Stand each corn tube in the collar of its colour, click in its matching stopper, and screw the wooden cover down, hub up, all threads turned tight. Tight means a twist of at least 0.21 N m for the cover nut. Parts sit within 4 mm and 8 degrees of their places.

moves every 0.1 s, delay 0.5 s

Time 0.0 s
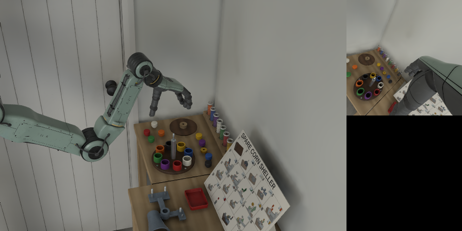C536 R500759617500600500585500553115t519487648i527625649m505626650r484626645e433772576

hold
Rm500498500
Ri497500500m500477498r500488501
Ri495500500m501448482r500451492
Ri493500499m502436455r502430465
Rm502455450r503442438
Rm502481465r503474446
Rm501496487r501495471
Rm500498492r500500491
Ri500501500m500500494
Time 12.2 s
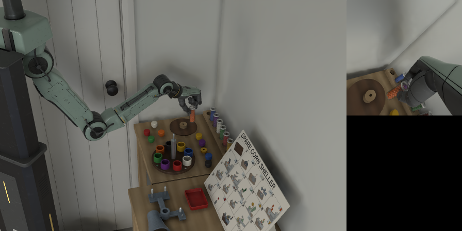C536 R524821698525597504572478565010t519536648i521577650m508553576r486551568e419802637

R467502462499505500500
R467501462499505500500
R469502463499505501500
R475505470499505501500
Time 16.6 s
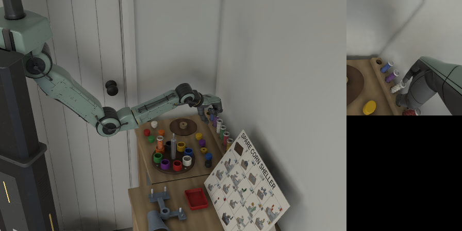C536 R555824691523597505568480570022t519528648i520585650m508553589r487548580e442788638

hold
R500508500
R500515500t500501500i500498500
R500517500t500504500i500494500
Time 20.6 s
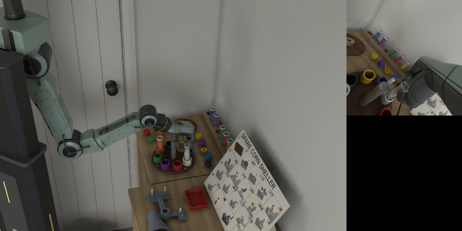C536 R521828640524597495590480539013t520532648i521576650m509554576r486551567e401809620

Rt500496500m500500507r500499506
R500497500m499500507r500499506
R500485500t500501500m499500507r500499506
R503472501500501500500i500501500m500500503r500499506
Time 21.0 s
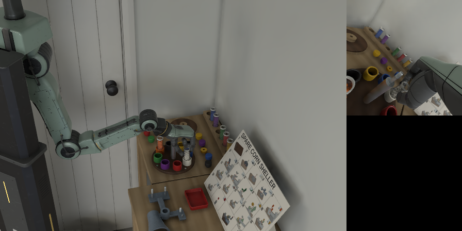C536 R521832640524597495590479539017t519530648i521579650m509553576r486551567e400809620

R511470506502505500500m500500503r500499505
R519476512503509501500m500500503r500499503
R526489517504513501500
R531498519506515501500m500500502
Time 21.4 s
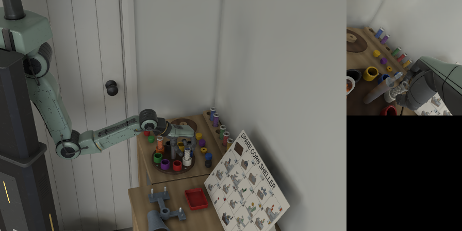C536 R521829640524597495590479538023t519527648i520584650m508553584r487550574e401809620

R532503520506516501500
R533503520506517500500m500500501
R533504521506516500500
R533504521506516500500
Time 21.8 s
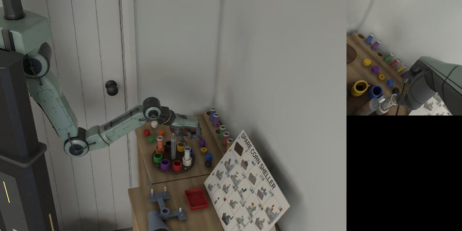C536 R528820645523597497594479525022t519528648i520585650m508552588r487548579e411806623

R533504520505517500500
R533504520505516500500
R533505521506516500500
R532505520506516501500
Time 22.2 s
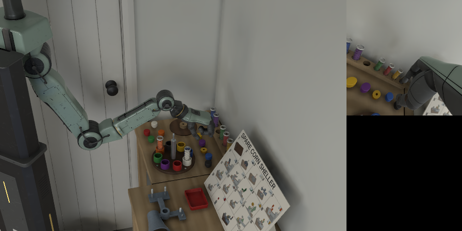C536 R543821654520598501598480499022t519528648i520585650m508552589r487548580e423801629

R525507516504513500500
R517509511503509500500
R508507506
hold
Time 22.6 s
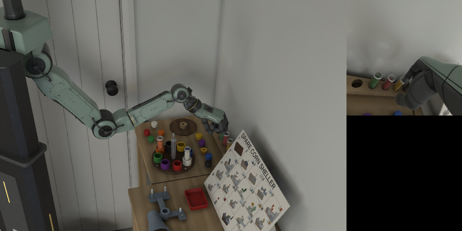C536 R558823664520598504594482473022t519528648i520585650m508552589r487548580e437792638

R500500499500500499500
hold
R500501500
R500507500
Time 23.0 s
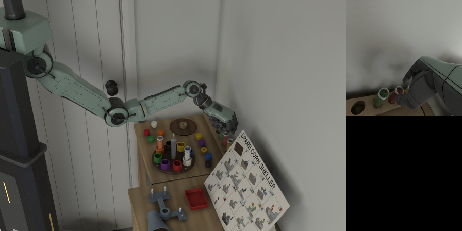C536 R566826669519598506590485458022t519528648i520585650m508552589r487548580e446783643

R500514499i500499500
R499516499t500504500i500495500
R499514499
R500508500i500495500
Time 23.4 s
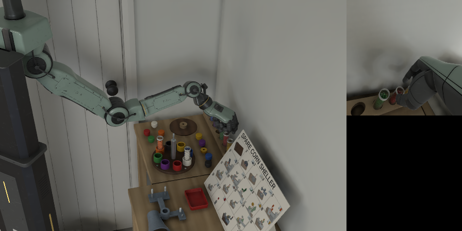C536 R566826669520598506590484458022t519528648i520585650m508552589r487548580e446784643

R500502500t500503500i501495500
Rt500503500i501495500
Rt500503500i501495500
Rt500499500i500499500
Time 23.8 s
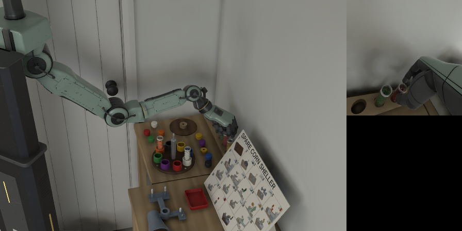C536 R566833669520598506590484459017t520531648i520582650m508552589r487548580e445784643

R500498500t500506499i500494498m500500499r500500499
R500484500t501513497i501488496m500500496r500500496
R497470498t501517495i502485495
R487469491500498500500m500500496r500500496
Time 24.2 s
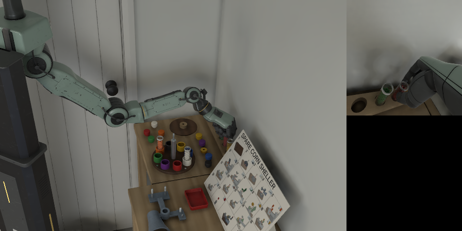C536 R566833669520598506590484459013t520533649i521577650m508552589r487548580e445784643

R478475485500496500500t501516496i502485496m500500496r500500497
R472480480500495500500m500500496r500500497
R467485477500494501500t502516496m500500496r500501497
R463488475500493501500m500500496r500501497
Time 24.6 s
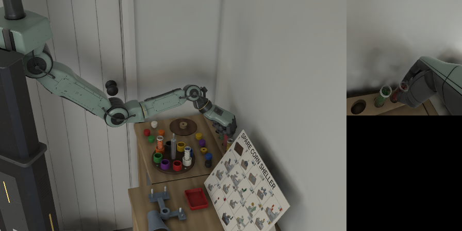C536 R566826668520598506590484459011t520534648i521575649m508553586r487548576e445785643

R460488473500492501500
R457488470500492501500m500500497r500501497
R456488470500492501500
R456488471500492501500m500501498r500501498
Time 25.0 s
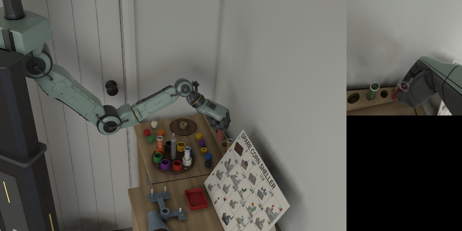C536 R554817660520598508592484465011t519534648i521575650m508553581r487549572e435793636

R456487472500492501500
R457489473500492501500m500501499r500501499
R459498475500492501500
R465509479500493501500
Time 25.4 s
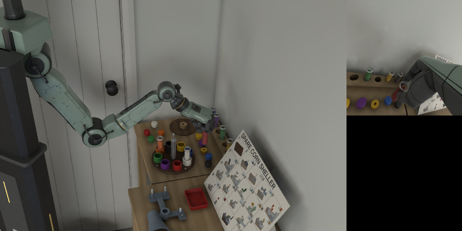C536 R535811647519598510596484476011t519534648i521575650m508553577r487550569e421802628

R478523487
R491533495
R497534499
R499528500
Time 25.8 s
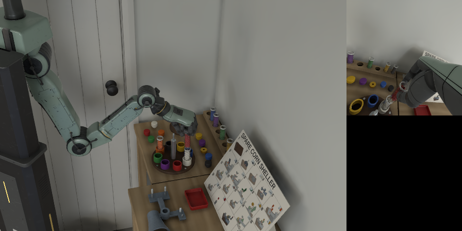C536 R514807634518598513598483490012t519534648i521575650m508554576r487551568e407807621

R500516500
hold
hold
hold
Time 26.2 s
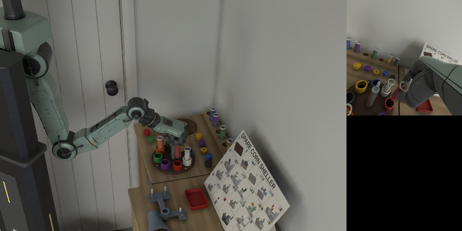C536 R510819632517598513598484491012t519534648i521575650m508554576r487551568e395810619

R500503500
R500508500t502512497i502489497
R500511500t501504499i501496499
R500512501t500499500i500501500
R500515501
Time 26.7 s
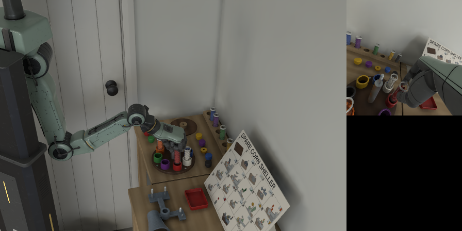C536 R510823632517598513598484491012t519534648i521575650m508554576r487551568e393810619

R500515500t500499500
R499509499i500501500
Rt500497500i500503500
R500500500t500494500i499508500m500499503r500499503
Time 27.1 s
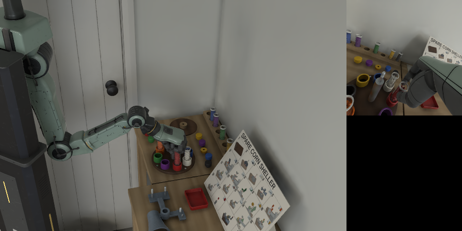C536 R510828632517598513598484491013t520533648i521576650m508554576r487551568e391810619

Rt500495500m500500507r500498507
R500498500t500498500i499504500m500500507r500497508
R500485500m500500507r500498507
R502471501m500499506r500499505
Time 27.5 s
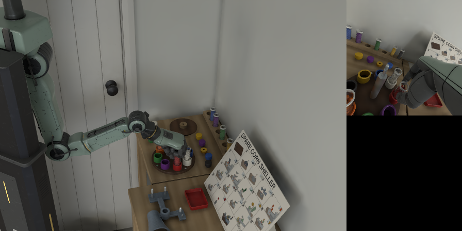C536 R510832632517598513598484491015t520532648i521578650m508554576r487551568e389810619

R516470503499503501500
R533477506498508502500r500500502
R545489509497511503500m499500502
R551500511497512502500
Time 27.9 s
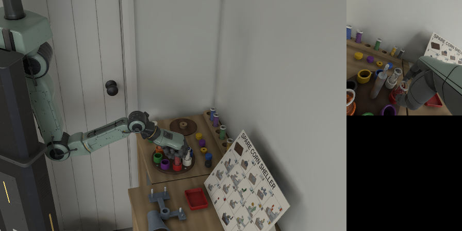C536 R510831632516598513598485491023t519527648i520585650m508553583r487549575e390810619

R553504512497512502500
R552504511497512502500
R549504510497511501500
R545505510497510501500
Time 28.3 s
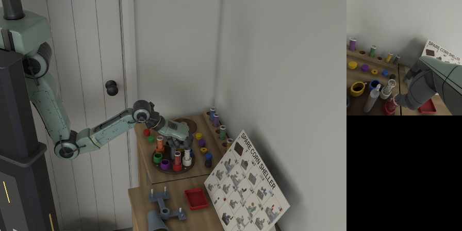C536 R520819634516598510598486483023t519527648i520585650m508552588r487548579e408807622

R542504509497510501500
R537503508498509501500
R534504508498508500500
R532505507498507500500
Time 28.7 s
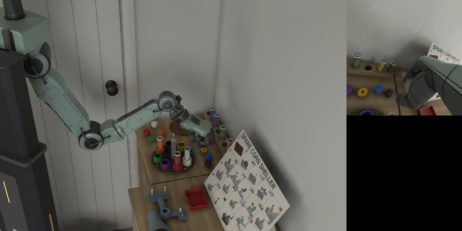C536 R543821638513599503594489466023t519527648i520585650m508552589r487548579e430798628

R527508505499506500500
R522509504499505500500
R512506503499503500500
hold
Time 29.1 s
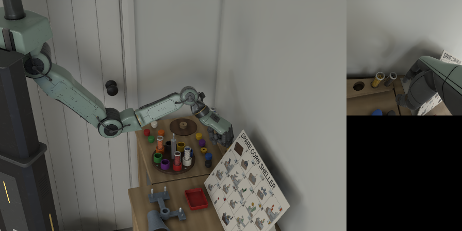C536 R563823643510599497587490452023t519527648i520585650m508552589r487548579e446785635

hold
hold
R499508500
R499515500t500501500i500498500
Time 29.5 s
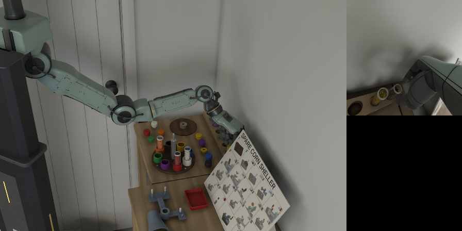C536 R572826644508600494584490446023t519527648i520585650m508552589r487548579e456775638

R499517500t500504500i500494500
R500514500t500504500
R500508500t500504500i501494500
R500502500t500503500i501494500
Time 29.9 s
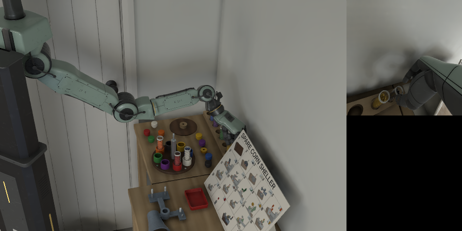C536 R572827644509599494583490446023t519527648i520585650m508552589r487548579e456775638

Rt500503500i501494500
Rt500500501i500497500
Rt500505499i500494498m500500499r500500499
R499498500t501512497i502488496m500500496r500500497
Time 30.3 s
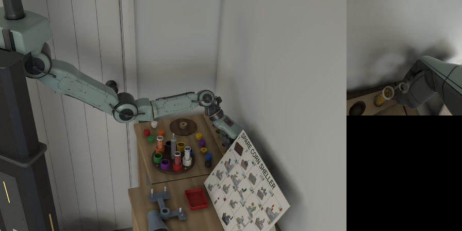C536 R572833645509599494583490446016t520531648i520579650m508552589r487548579e456775638

R499485500t501517495i502484495r500500496
R498472501500499500500i502486495m500500496r500500496
R488474504500497500500t502518495i503484495m500500496r500500497
R476483507500494500500t502517496r500500497
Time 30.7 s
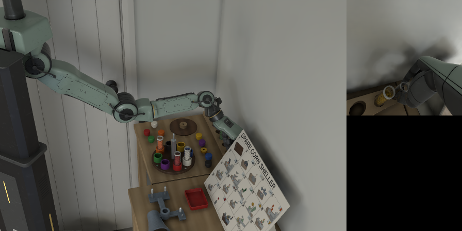C536 R572833644509599494583490446014t519531649i521576651m508552589r487548579e456775638

R470488509500492500500m500500496r500501497
R464493511500491501500
R459499512500490501500i501484495m500500496r500501497
R454501514500488501500
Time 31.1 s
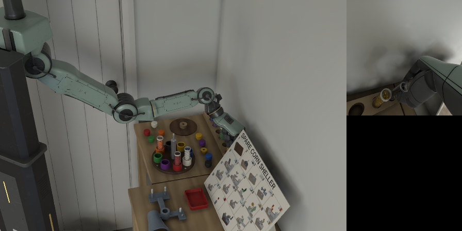C536 R571825645509599495584489447012t519533648i521574650m508553585r487548575e453778638

R451501515500487501500m500500497r500501497
R450501515500487500500m500501498
R450501515500487501500
R450501516500487501500m500501499r500502499
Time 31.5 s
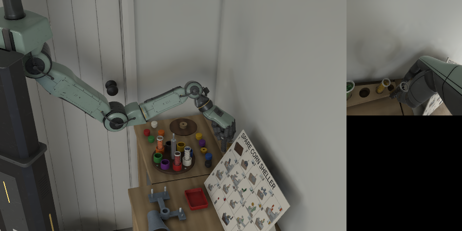C536 R554821650510599496591489460011t519533648i522574650m508553580r487549571e440790636

R450501516500487501500
R450501515500488501500
R450501515500488501500
R458504513500489501500
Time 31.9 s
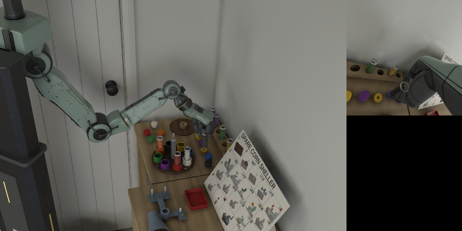C536 R535821656511599497596489476012t519533648i521574650m508553577r487550568e421801633

R470508510501492501500
R484507505501495502500
hold
hold
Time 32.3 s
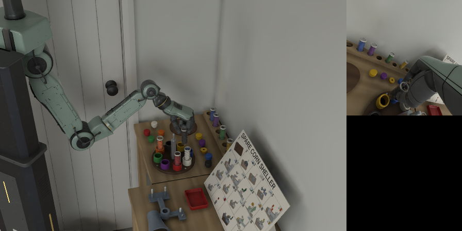C536 R513821662512599499599488495012t519533648i521574650m508554576r487552567e404807629

R500500500
hold
R499503500
R500508500t503515496i502487496
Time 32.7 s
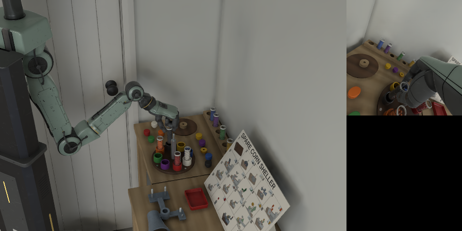C536 R501823666510599501599489506012t519533648i521574650m508554576r487552567e397809626

R500512500t501506499i501494499
R500513500t500499500i500501500
R499514500
R500515500t500499500
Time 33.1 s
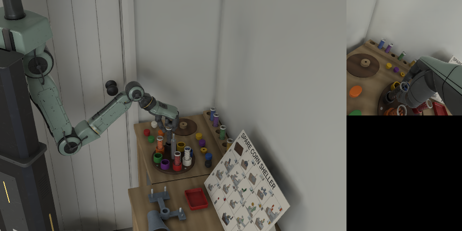C536 R501823666510599501599490506012t519533648i521574650m508554576r487552567e397809626

R500511500i500500499
Rt500498500i500502500
Rt500494500i499508500m500500502r500499502
Ri498509500m500498505r500498506
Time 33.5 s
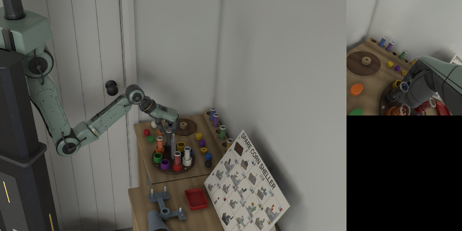C536 R501828666510600501599490506014t519532649i521576650m508554576r487552567e395809625

R500499500t500498500i499505500m500499509r500499506
R500489500m500499508r500499507
R501475501m500500506r500499506
R509470507499497499500m500499504r500498505
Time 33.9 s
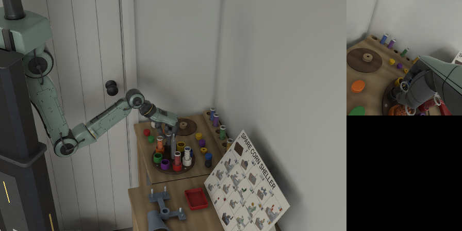C536 R501832666510600501599490506019t519529649i521579650m508554576r487552568e394810625

R519473514499493498500t500501500m500500503
R529484520499489498500
R537496525498486497500m500501502
R540503528498484497500
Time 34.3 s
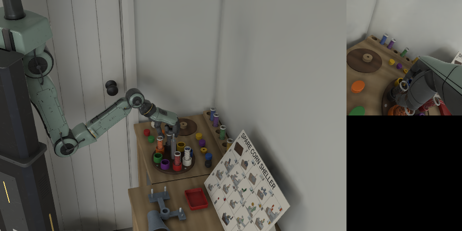C536 R501829666510599501599490505023t519527649i520585650m508552585r487550576e396809625

R540505528499484496500
R540504528499485496500
R540504528499485496500
R540505529499484496500
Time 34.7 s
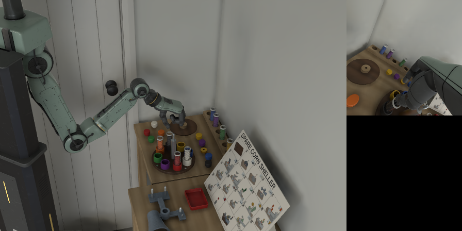C536 R511819673513599501597487519022t519527649i520585650m508552588r487548579e409806631

R540505528499484496500
R539504527500485496500
R536504525500486496500
R532505521500488496500
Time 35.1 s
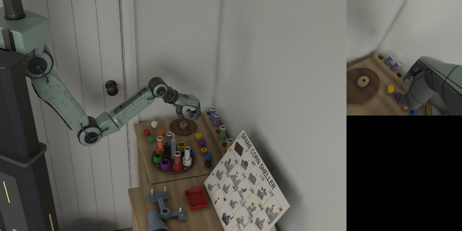C536 R532821687518598501588484544022t519528649i520585650m508552590r487548579e423800637

R525508517500490497500
R516509511500494498500
R507505505
R501502501500499499500
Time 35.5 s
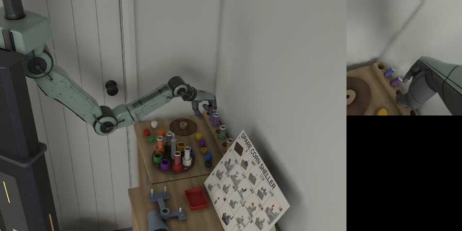C536 R547823699521598503576481562022t519528649i520585650m508552590r487548579e439789642

R499500500
hold
R500504500
R500510501
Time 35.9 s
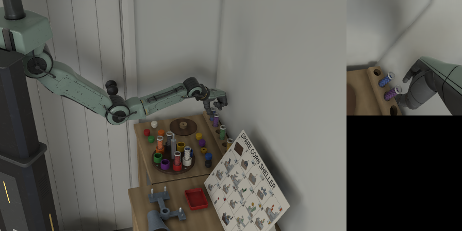C536 R557826705523597505567480571022t519528649i520585650m508552590r487548579e447782645

R499514501t500503500i500497500
R499515500t500505500i500495500
R500513500t500505500
Rt500505500i501495500
